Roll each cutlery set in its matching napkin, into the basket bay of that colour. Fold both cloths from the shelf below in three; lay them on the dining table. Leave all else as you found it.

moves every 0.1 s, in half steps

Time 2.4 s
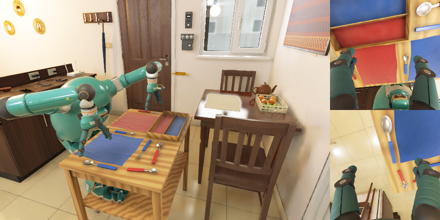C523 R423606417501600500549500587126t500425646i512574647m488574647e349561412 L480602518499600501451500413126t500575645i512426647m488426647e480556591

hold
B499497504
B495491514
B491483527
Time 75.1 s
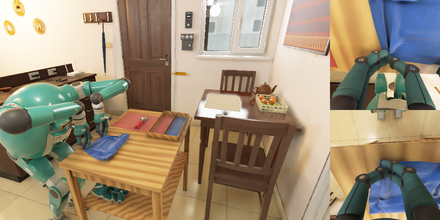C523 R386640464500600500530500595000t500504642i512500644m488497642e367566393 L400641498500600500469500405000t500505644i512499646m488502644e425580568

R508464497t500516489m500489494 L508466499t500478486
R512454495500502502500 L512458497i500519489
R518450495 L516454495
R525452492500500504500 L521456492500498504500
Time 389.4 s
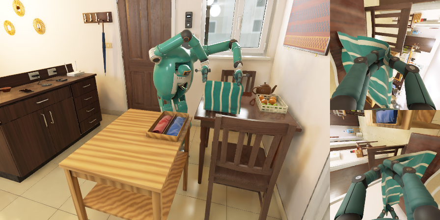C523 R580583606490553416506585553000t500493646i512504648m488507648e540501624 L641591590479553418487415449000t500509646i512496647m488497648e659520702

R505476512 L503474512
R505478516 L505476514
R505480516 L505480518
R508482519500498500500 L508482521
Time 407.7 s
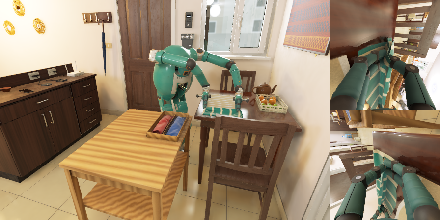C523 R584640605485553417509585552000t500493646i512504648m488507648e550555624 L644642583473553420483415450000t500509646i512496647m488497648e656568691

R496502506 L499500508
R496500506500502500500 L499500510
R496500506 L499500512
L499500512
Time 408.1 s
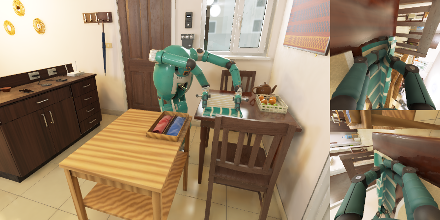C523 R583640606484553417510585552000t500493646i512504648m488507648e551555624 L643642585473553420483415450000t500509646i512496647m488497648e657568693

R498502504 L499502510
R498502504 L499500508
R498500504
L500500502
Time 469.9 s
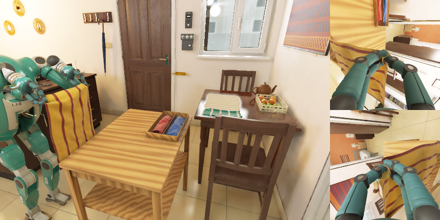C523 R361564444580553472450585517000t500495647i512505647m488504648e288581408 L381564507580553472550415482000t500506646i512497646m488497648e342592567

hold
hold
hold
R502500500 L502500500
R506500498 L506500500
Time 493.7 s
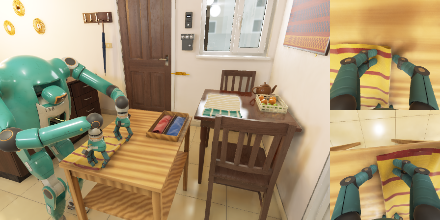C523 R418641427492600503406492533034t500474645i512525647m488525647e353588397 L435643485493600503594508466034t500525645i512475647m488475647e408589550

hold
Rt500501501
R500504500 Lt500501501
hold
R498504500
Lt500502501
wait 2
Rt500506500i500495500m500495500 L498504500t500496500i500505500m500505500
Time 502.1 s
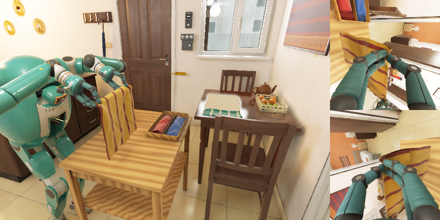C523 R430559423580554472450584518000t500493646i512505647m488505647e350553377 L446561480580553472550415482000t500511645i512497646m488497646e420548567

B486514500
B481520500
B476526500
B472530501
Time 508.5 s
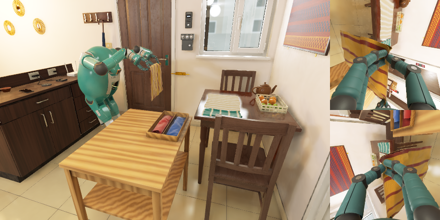C523 R465559620580553472450585518000t500493646i512505647m488505647e386553573 L481561677580553472550415483000t500511645i512497646m488497646e455548763

B501524500
B501523500
B501521500
B501520500
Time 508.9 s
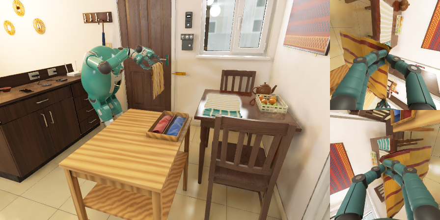C523 R469559630580553472450585518000t500493646i512505647m488505647e390553583 L485561687580553472550415483000t500511645i512497646m488497646e459548773

B501518500
B501516500
B500514500
B500512500
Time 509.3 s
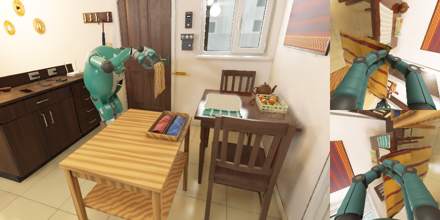C523 R472559637580553472450585518000t500493646i512505647m488505647e393553590 L488561694580553472550415483000t500511645i512497646m488497646e462548779

B500510500
B501509500
B501507500
B500504500
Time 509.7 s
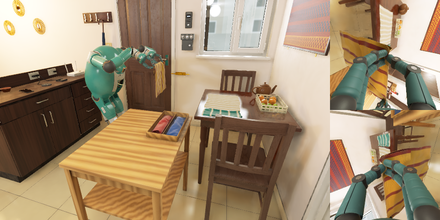C523 R473559640580553472450585518000t500493646i512505647m488505647e394553593 L489561697580553472550415483000t500511645i512497646m488497646e463548783

B500502500
B501501501
B504499503
B510497507
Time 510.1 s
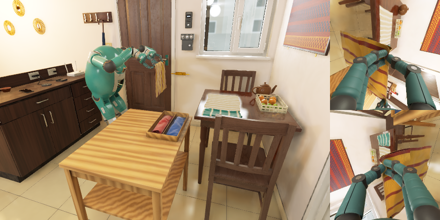C523 R474559641580553472450585518000t500493646i512505647m488505647e395553594 L490561698580553472550415483000t500511645i512497646m488497646e464548784

B517495511
B523494514
B529492518
B534491522
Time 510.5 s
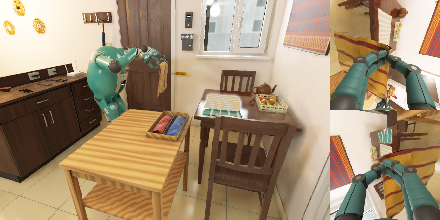C523 R485559641581553476449585516000t500493646i512505647m488505647e409553590 L499561698581553476551415485000t500511645i512497646m488497646e469548783

B539490525
R502502498 B545489528
B549487531
B553486533
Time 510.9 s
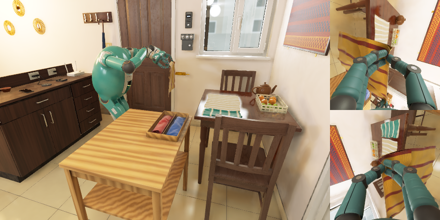C523 R508559641583553483448585511000t500493646i512505647m488505647e436553584 L517561700583553483552415489000t500511645i512497646m488497646e480548782

B557486536
B560485538
B563484540
B566484541
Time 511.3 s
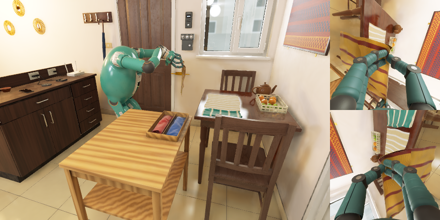C523 R539559645584553493447585505000t500493646i512505647m488505647e474553580 L541561705584553492553415496000t500511645i512497646m488497646e495548781

B568484543
B569483544
B569483544
B569483544
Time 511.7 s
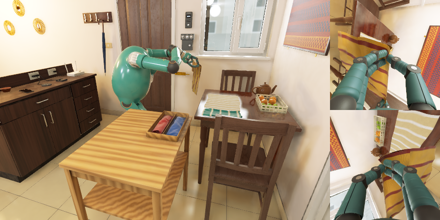C523 R574559655585553504447585498000t500493646i512505647m488505646e519553582 L568561714585553504553415503000t500511645i512497646m488497646e512548783

B569484543
B568484543
B567484542
B565484541
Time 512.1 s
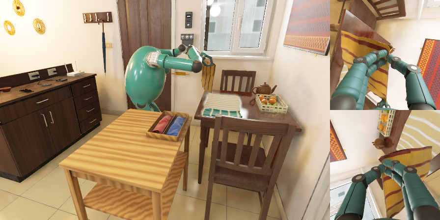C523 R608560669583553515448585491000t500493646i512505647m488505646e562553589 L593561726583553515552415510000t500511645i512497646m488497646e528548788

B563484540
B559485538
B555486535
B552487533
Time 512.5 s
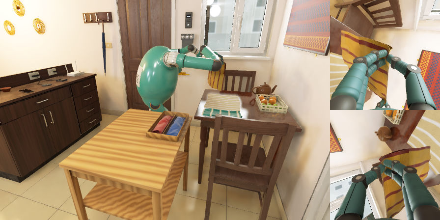C523 R635560684581553525449585485000t500493646i512505647m488505646e599553599 L614561740581553525551415516000t500511645i512497646m488497646e542548793

B547488530
B543489527
B537490524
B532491520
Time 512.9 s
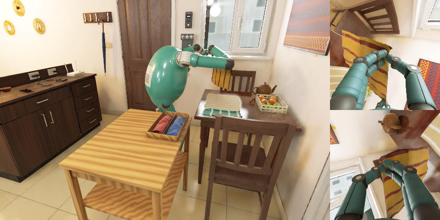C523 R653560698578553532450585480000t500493646i512505647m488505646e625553610 L628561751579553532549415520000t500511645i512497646m488497646e551548798

B526493516
B521495513
B515496510
B508497506
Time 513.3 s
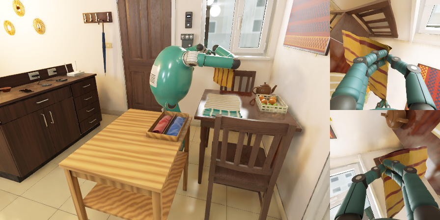C523 R662560705577553535451585478000t500493646i512505647m488505646e637553616 L634561757577553535548415522000t500511645i512497646m488497646e556548801

hold
hold
hold
hold
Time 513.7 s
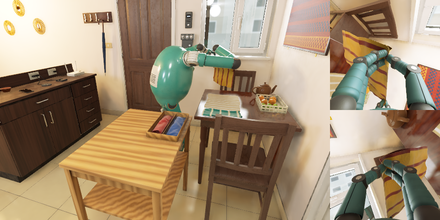C523 R662559705577553535452585478000t500493646i512505647m488505646e638553616 L634561757577553535548415522000t500511645i512497646m488497646e556548801

hold
hold
hold
hold
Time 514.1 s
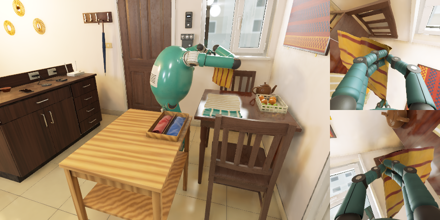C523 R662559705577553535452585478000t500493646i512505647m488505646e638553616 L634561758577553535548415522000t500511645i512497646m488497646e556548801

R500500500
hold
L500500500
hold
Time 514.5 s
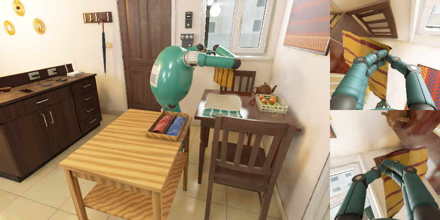C523 R662559705577553535452585478000t500493646i512505647m488505646e638553617 L634561758577553535548415522000t500511645i512497646m488497646e556548801

hold
hold
hold
hold
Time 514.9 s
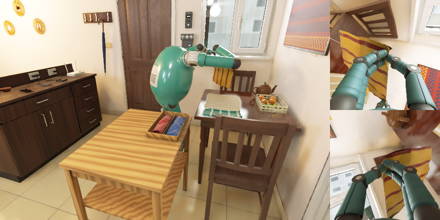C523 R662559705577553535452585478000t500493646i512505647m488505646e638553617 L634561758577553535548415522000t500511645i512497646m488497646e556548801

hold
hold
hold
hold
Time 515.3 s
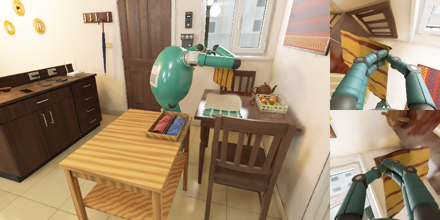C523 R662559705577553535452585478000t500493646i512505647m488505646e638553617 L634561757577553535548415522000t500510645i512497646m488497646e556548801

hold
hold
hold
hold
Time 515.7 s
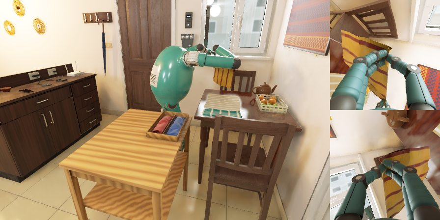C523 R662559705577553535452585478000t500493646i512505647m488505646e638553617 L634561757577553535548415522000t500510645i512497646m488497646e556548801

hold
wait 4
Re500488496
Re501468490
Re501454486
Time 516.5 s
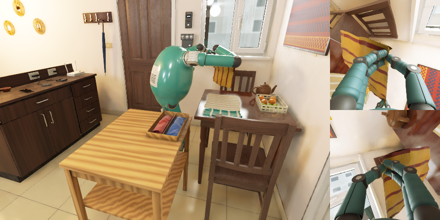C523 R662559705577553535452585478000t500493646i512505647m488505646e638549616 L634561757577553535548415522000t500510645i512497646m488497646e556548801

Re501450486
Re499448488
R502502498 L498500498
R504498496500498500500 L498498494500498500500
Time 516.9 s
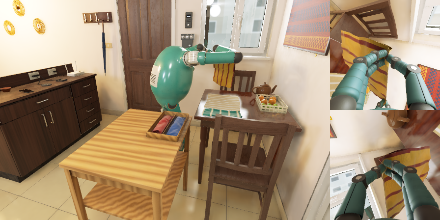C523 R663559705577553535452585478000t500493646i512505647m488505646e638540613 L634561757577553535548415522000t500510645i512497646m488497646e556548801

R505502492500494500500 L495502486500494500500
R507500487500490500500 L492502479500490500500
R511500485500488500500 L488500471500488500500e532486473
R513502485500488500500 L487500467500488500500e534472471
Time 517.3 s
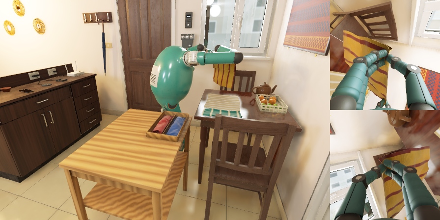C523 R664559703575553541454585475000t500493646i512505647m488505646e637540607 L632561752574553541546415526000t500510645i512497646m488497646e562547797

R513504483500486502500 L487502467500486500500e536468467
R513504483500486502500 L487504467500486500500e535468465
R513500483500488500500 L487502465500486500500e533460463
R511504485500488500500 L489504465500486500500e531444461
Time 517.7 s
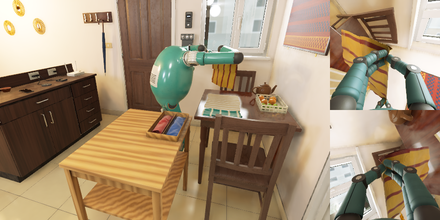C523 R667560700570553548456585470000t500493646i512505647m488505646e634540598 L629562744570553549543415530000t500510645i512497646m488497646e570539789

R511504485500486500500 L489504465500486500500e527430458
R511504483500486500500 L489504465500486502500e524430454
R509504483500488500500 L489504465498488502500e520434450
R509508485500488500500 L489508465498488500500e520446448
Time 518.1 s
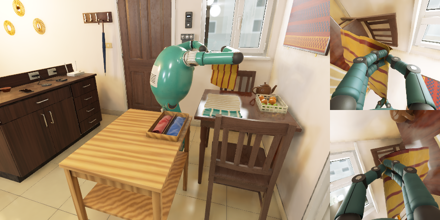C523 R669561696565553554459585466000t500493646i512505647m488505646e630539591 L627563737564553555540415535000t500510645i512497646m488497646e575524779

R509504487500486500500 L489506465500486500500e520454444
R509506485500486500500 L489506465500486500500e520464442
R509506485502488500500 L489506465500488500500e516466443
R507510485500488500500 L491508465498488502500e514472443
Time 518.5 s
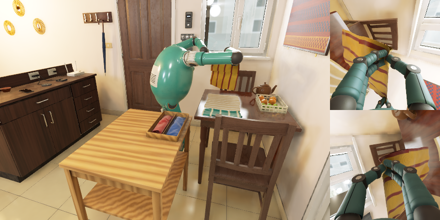C523 R671563694560553560462585463000t500493646i512505647m488505646e627538584 L625565730559552561536415538000t500510645i512497646m488497646e580515766

R507506485500486500500 L491504463498488500500e512474443
R507508485500486500500 L491508463500486500500e513482441
R507510485500488500500 L491510465500486500500e512486443
R507506485500488500500 L493508464500488500500e508486445
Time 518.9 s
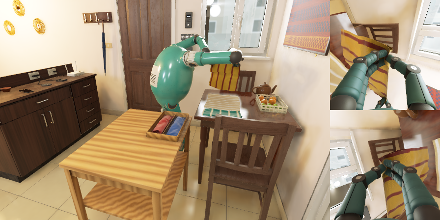C523 R672565690553553566467585458000t500493646i512505647m488505646e623536579 L623566721552553568532415542000t500510645i512497646m488497646e582511753

R505508488500488500500 L493508462500488500500e506486443
R505510488500488500500 L491510463498488500500e503488442
R505514486500488500500 L493512464498488500500e500484444
R505512486500488500500 L493514466500490502500e497486442
